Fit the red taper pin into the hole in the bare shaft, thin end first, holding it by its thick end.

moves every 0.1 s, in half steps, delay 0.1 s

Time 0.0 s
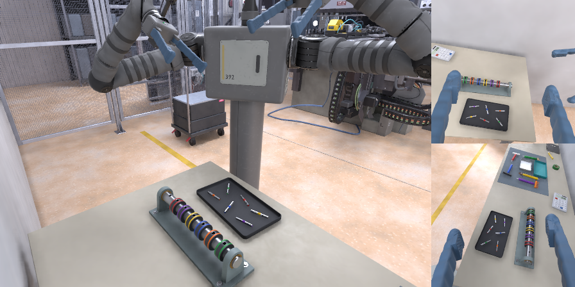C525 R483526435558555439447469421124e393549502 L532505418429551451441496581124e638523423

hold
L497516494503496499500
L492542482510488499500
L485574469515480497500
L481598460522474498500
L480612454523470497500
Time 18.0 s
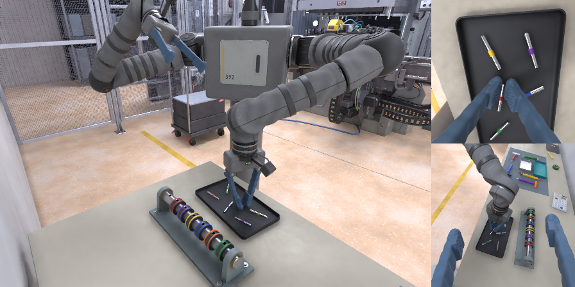C525 R483526435558555439447469421124e393549502 L518617398500600501407500464004e594518408

L501502503
L501498503
L502494501498500499500
L502490501494500499500
L500480500
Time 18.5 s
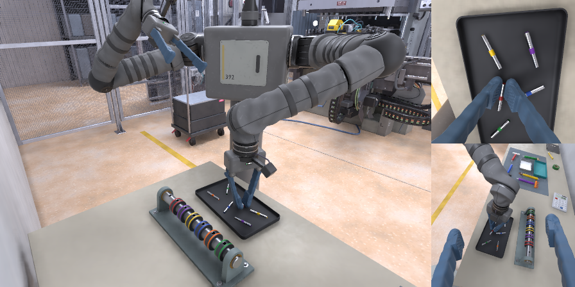C525 R483526435558555439447469421124e393549502 L519616399500600502407500464004e595518408

L500474500
L500478500
hold
hold
hold
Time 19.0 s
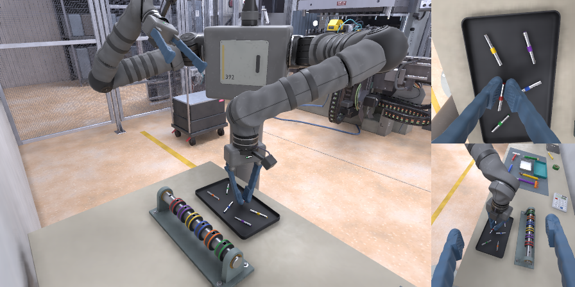C525 R483526435558555439447469421124e393549502 L519613399500600500407500464004e595515409

hold
L495482497497506505500
L488466498494514510500
L480458495489522519500
L475464495488528525500
L472472496486532529500
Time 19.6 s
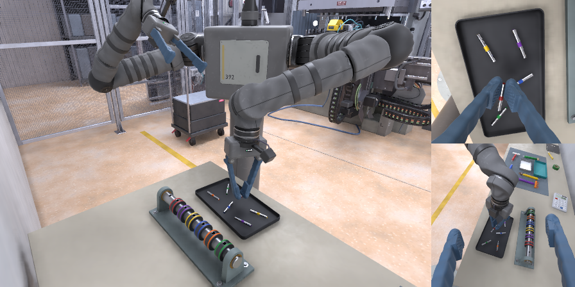C525 R483526435558555439447469421124e393549502 L516607398491599496404490475004e600513409

L472476496485534531500
L470476497483534530500
L471476495482534529500
L471476495479532529500
L472476493477532528500
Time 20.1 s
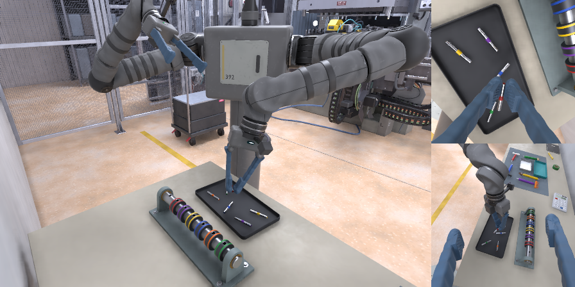C525 R483526435558555439447469421124e393549502 L510602397469594488405468501004e610516411

L471476495475530528500
L471476495474530527500e536512509
L471476495474530527500e535514511
L471474495472530526500e535516511
L471474495472528526500e534522510
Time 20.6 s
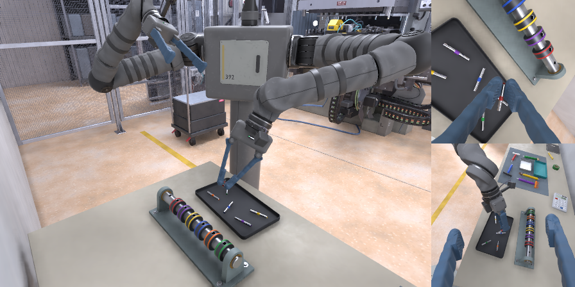C525 R483526435558555439447469421124e393549502 L504597396448583481416454528004e617519413

L471474495469526526500e532526509
L472474496469526526500
L472474496467524525500
L471474495466524524500
L471476495466522524500
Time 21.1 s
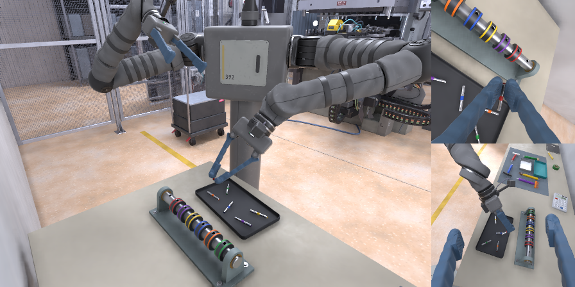C525 R483526435558555439447469421124e393549502 L498592395431568475432450554004e623525414

L466480495464522523500
L462486495461520524500
L456490493461518524500e503592511
L451494493461518524500e500616516
L451494493461516524500e499648531
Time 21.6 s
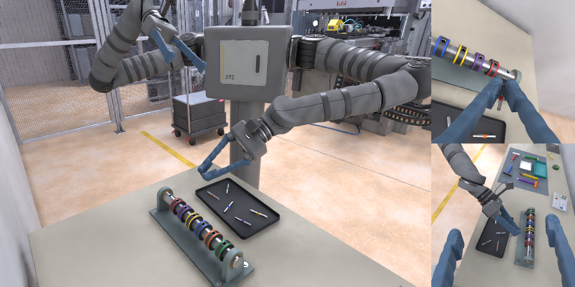C525 R483526435558555439447469421124e393549502 L489589393417548471449458575004e625540416

L453494494460514523500e493674549
L457496492460510523500e487682564
L458496488458508522500e476672571
L458496488458506522500e465654574
L457496487458504522500e457634572
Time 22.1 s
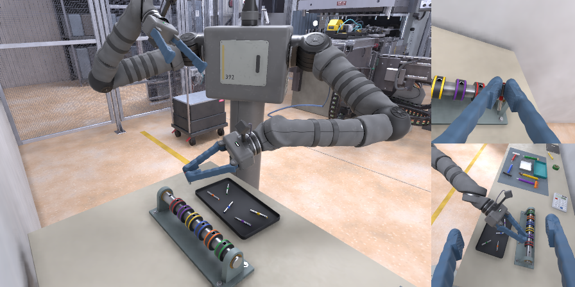C525 R483526435558555439447469421124e393549502 L479588392409526469462476589004e621573427

L456496489457504524500e450616568
L455496491458502522500e447598562
L463504493463502521500e452576553
L471512495471500516500
L483514497481500510500
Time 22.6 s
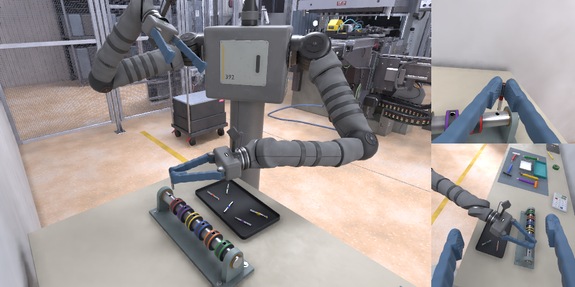C525 R483526435558555439447469421124e393549502 L471588390406503467467497594004e611591438

L491510500
hold
hold
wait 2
L499504502501500498500
L501510503502500497500
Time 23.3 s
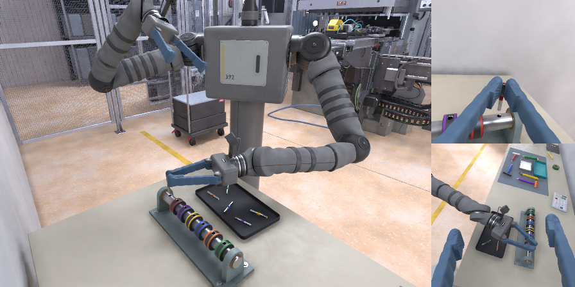C525 R483526435558555439447469421124e393549502 L470589390406500467467500594004e609593440

L501512503501500494500
L501510503
L501508503e500504504
Le498508508
L500506500
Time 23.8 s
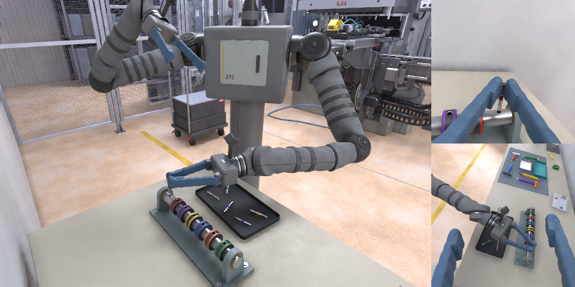C525 R483526435558555439447469421124e393549502 L470591391406503467467501594004e610593440

L501506498
L500510500
L500510500e497508510
L500512500
L500512500
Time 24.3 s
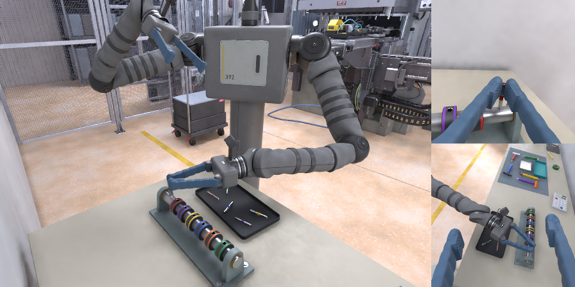C525 R483526435558555439447469421124e393549502 L470593391406503467467501594004e609595442

L500512500
L498512499
L497512501
L497512501e495508509
L500514500e497510510
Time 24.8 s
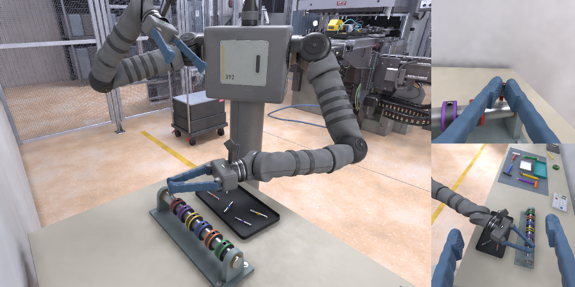C525 R483526435558555439447469421124e393549502 L469595391406503467467501594004e609596443

L500514500
L500500500
hold
hold
hold
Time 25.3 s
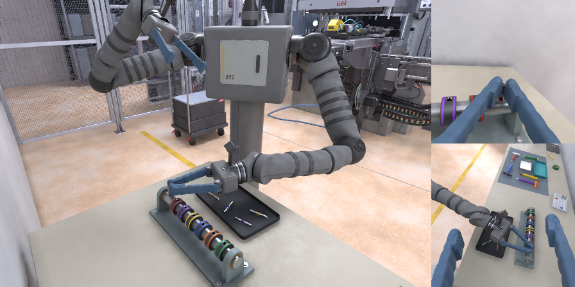C525 R483526435558555439447469421124e393549502 L470596391406503467467500594004e609597444

hold
hold
L498498499500500500508
hold
hold
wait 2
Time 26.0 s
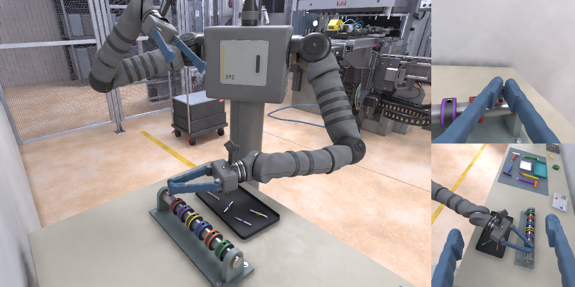C525 R483526435558555439447469421124e393549502 L470596391406503467467500594013e608597443

hold
L500500500
L497498498502500497500
L495494497503500490500
L493490496505500487500
L493492496506500485500
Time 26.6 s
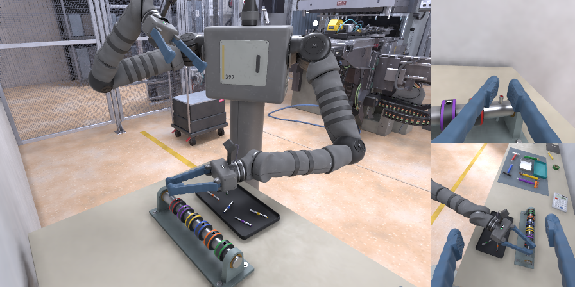C525 R483526435558555439447469421124e393549502 L469595390406506467467500594014e608596442

L495494497
hold
hold
L499500502500500500486
hold
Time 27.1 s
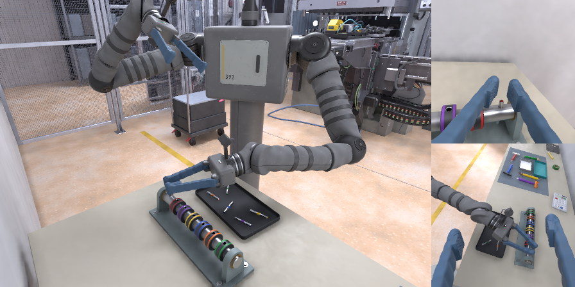C525 R483526435558555439447469421124e393549502 L468594390406512467467500594014e607595441

hold
hold
hold
L500506500
L500512500
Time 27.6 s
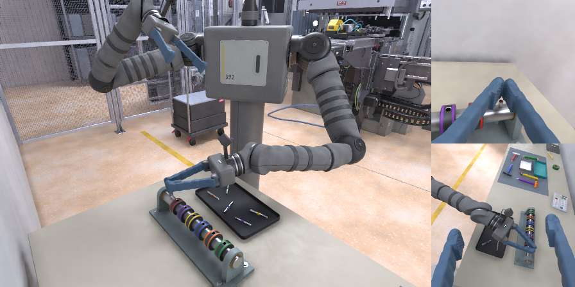C525 R483526435558555439447469421124e393549502 L468594390406512467467500594000e607595441

L500516500e497508510
L500516500e496510511
Le497510510
hold
hold
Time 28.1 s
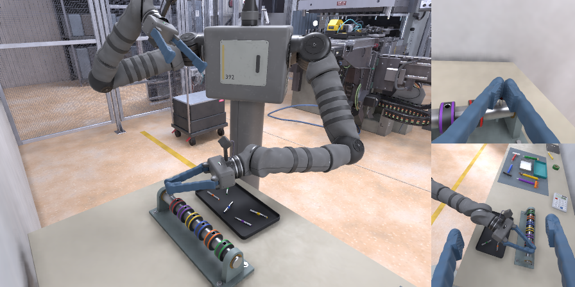C525 R483526435558555439447469421124e393549502 L468595390406511467467500594000e606596442

hold
L506484501503500495500
L514458503503500490540
L529438509506500481540
L546434516509500471540
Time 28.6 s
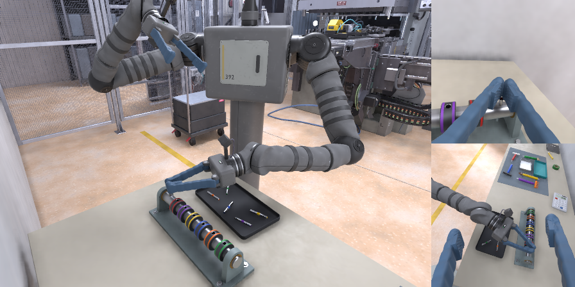C525 R483526435558555439447469421124e393549502 L469592391407515467467500594000e608595441

L558444519512500463540
L565454523514500459540
L567458524514500458527
L567460524514500458500
L557466521513502464500
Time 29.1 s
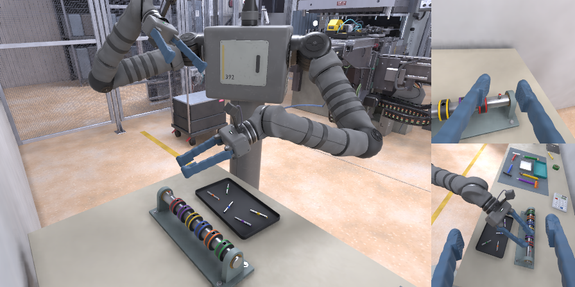C525 R483526435558555439447469421124e393549502 L481581395414541469466501594045e615580430

L546474516511502472500
L528486511508502482500
hold
hold
hold
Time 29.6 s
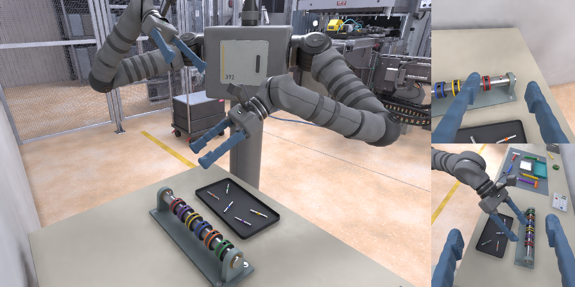C525 R483526435558555439447469421124e393549502 L489577397421555472467500594070e617570424

hold
hold
hold
hold
hold
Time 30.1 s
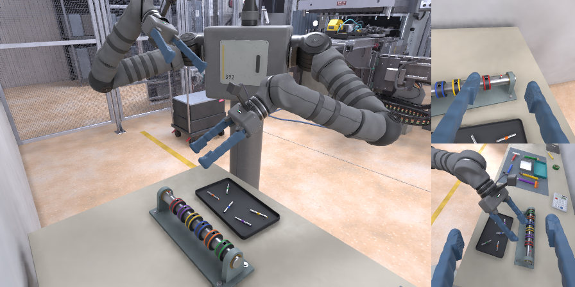C525 R483526435558555439447469421124e393549502 L489577397422556473467500594070e617570424

hold
hold
hold
hold
hold
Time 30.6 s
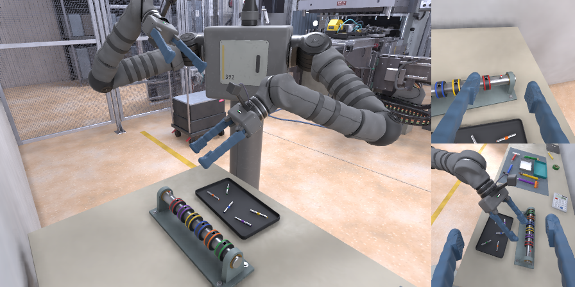C525 R483526435558555439447469421124e393549502 L489577397422556473467500594070e617570424

done
